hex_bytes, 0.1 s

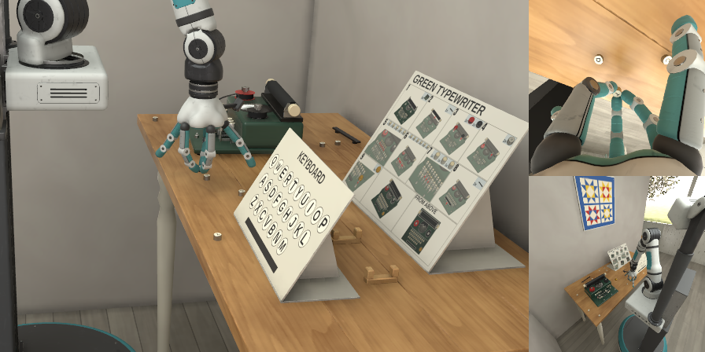R -98 530 1575, 2 100 0, -18 0 -98, 12, tips 0 -13 146, 101 -32 139, 8 12 146, -9 11 146, -101 -33 139. Base. Camera 580, 2 33 94, 100 -7 0

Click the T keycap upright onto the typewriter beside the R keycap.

8116DC76F80983964CFFF800800800800800800800800800800800800800800800800800800
